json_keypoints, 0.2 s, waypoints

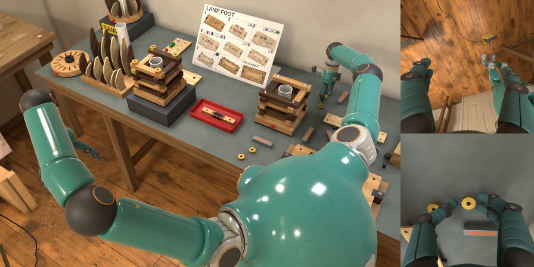R 465 -649 19, -1 0 -100, 40 -92 0, 36, tips 0 -27 145, 12 27 146, -12 26 146. L 401 457 358, 0 -1 -100, 0 -100 1, 126, tips 0 75 145, 12 -74 147, -12 -74 147. Base. Camera -316 449 1112, 60 -34 -73, -53 -84 -5
{"right": {"points": [466.3, -648.9, 139.0, 454.1, -623.4, 19.1, 476.5, -674.6, 18.9], "thumb": [0.0, -26.7, 145.3], "index": [11.5, 26.5, 146.5], "middle": [-11.5, 26.0, 146.4]}, "left": {"points": [400.4, 458.2, 478.4, 401.0, 384.3, 358.8, 400.8, 530.4, 357.9], "thumb": [0.0, 75.1, 145.4], "index": [11.5, -74.1, 146.5], "middle": [-11.5, -74.1, 146.5]}, "base": [0.0, 0.0, 0.000]}

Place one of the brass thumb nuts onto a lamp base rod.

{"right": {"points": [466.1, -649.7, 137.8, 453.8, -624.1, 17.9, 476.3, -675.4, 17.7], "thumb": [0.0, -27.3, 145.2], "index": [11.5, 27.3, 146.4], "middle": [-11.5, 26.1, 146.3]}, "left": {"points": [400.5, 458.1, 478.2, 401.1, 384.3, 358.7, 400.8, 530.4, 357.8]}, "base": [-0.1, 0.1, 0.000]}
